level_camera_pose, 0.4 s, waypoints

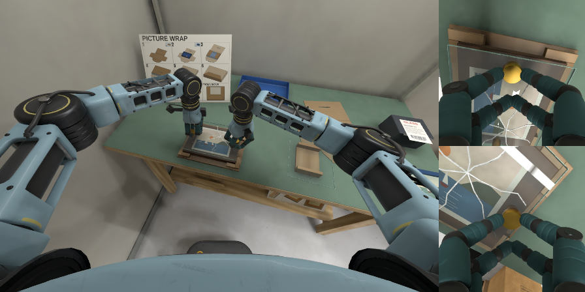R 74 508 366, 0 100 0, 92 0 39, 16, tips 19 -16 130, 19 16 130, -19 5 126, -19 -5 126. L -96 509 428, 0 100 -1, 8 1 100, 16, tips 18 17 130, 19 -16 131, -19 -4 126, -19 5 126. Base. Head 0 55. Camera 575, 0 82 57, 100 0 0
R519627341500600500592500539016t500500500i500500500m500500500r500500500 L476627357500600499508501600016t500500500i500500500m500500500r500500500 B500500500 E500500

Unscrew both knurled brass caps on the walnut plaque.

R522627345500600500510500600001t500532481i500455466m500468474r500532474 L474627361500600500416500555001t501470482i500543466m500529477r500471477 E500499
